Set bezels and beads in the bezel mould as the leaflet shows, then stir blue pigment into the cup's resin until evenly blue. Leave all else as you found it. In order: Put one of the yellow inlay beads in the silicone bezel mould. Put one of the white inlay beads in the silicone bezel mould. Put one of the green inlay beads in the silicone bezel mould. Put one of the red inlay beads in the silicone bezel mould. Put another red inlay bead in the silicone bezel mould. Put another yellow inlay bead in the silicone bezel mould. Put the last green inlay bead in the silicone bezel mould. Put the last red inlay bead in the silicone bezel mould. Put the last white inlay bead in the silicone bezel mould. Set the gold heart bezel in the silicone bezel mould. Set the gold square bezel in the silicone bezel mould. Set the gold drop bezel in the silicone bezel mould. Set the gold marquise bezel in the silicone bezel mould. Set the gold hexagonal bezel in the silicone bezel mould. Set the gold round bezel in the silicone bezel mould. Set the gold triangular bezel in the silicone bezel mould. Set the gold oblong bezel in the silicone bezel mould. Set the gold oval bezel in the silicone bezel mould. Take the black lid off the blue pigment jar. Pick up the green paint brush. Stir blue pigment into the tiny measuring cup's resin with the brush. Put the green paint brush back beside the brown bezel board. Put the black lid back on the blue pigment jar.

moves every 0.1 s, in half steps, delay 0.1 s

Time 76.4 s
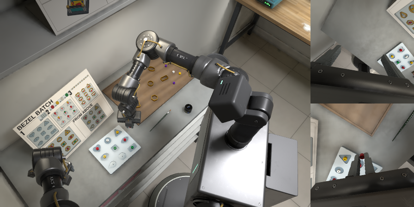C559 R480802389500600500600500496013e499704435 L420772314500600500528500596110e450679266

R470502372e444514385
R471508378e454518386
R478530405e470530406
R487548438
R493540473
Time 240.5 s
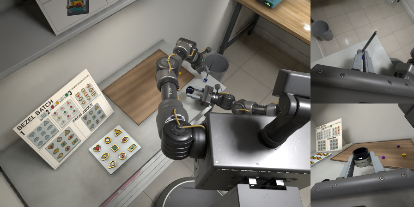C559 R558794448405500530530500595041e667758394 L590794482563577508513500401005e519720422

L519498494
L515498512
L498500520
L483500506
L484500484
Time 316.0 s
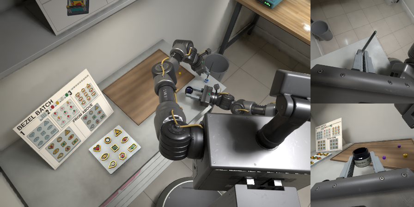C559 R557794448405500530530500595041e667758394 L592793480564576508513500401005e524723421

L483500504
L484498482
L500498482
L517498496
L517500514
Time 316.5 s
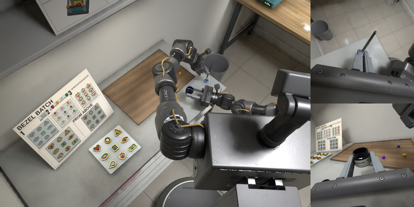C559 R557794448405500530530500595041e667758394 L590793480564576509513500401005e522724420

L498502520
L483500504
L484498482
L500498480
L519498496
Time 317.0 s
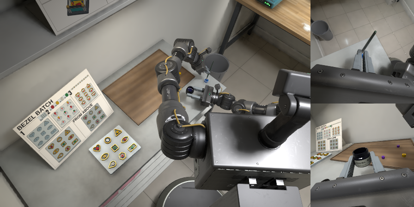C559 R558794448405500530530500595041e667758394 L590793480564577509513500401005e521725420

L517500514
L500500520
L483500504
L482500484
L500500482
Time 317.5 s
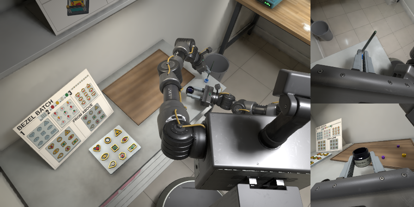C559 R559794448405500530530500595041e667758394 L591793482563577508513500401005e522724421

L519498496
L517498512
L498500520
L483500504
L484500484
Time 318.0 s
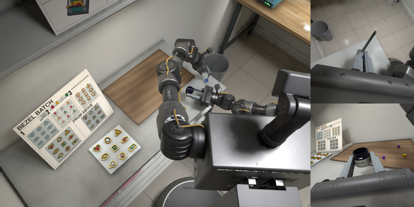C559 R559794448405500530530500595041e667758394 L592793483564577508513500401005e525723421

L500500482
L519498494
L517498512
L498500520
L481500506
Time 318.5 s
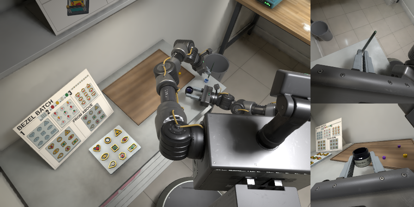C559 R558794448405500530530500595041e667758394 L592793482564577508513500401005e526723421

L482500484
L496498483
L511498495
L518498504
hold
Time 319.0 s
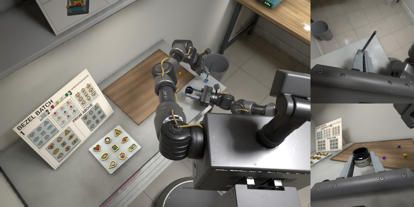C559 R557794448405500530530500595041e667758394 L591793481564576508513500401005e523724420

hold
hold
hold
hold
L504500500
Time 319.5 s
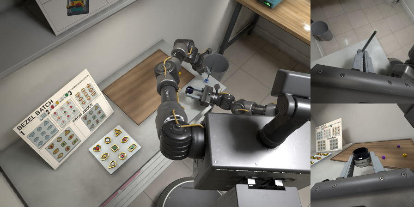C559 R558794448405500530530500595041e667758394 L591793481564577508513500401005e523724420

hold
L502500500
hold
hold
hold
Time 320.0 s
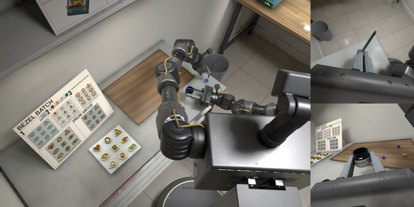C559 R558794448405500530530500595041e667758394 L592793481564577508513500401005e524724421

hold
hold
hold
hold
hold
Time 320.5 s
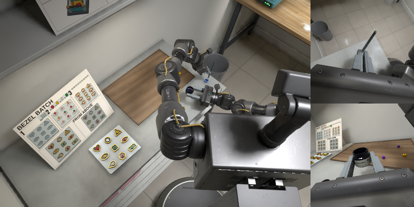C559 R558794448405500530530500595041e667758394 L592793481564577508513500401005e524724421

hold
hold
L495500508
L491502511
L488500501
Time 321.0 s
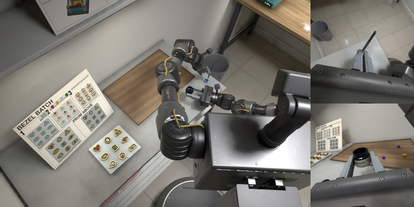C559 R558794448405500530530500595041e667758394 L591793482564577508513500401005e525723421

L492500483
L504498484
L519500496
L513498513
L498500520
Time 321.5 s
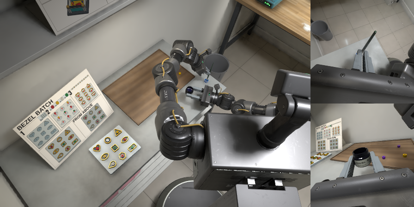C559 R558794448405500530530500595041e667758394 L592793480564576508513500401005e525724421

L483500504
L486500484
L500500482
L519498496
L515498512
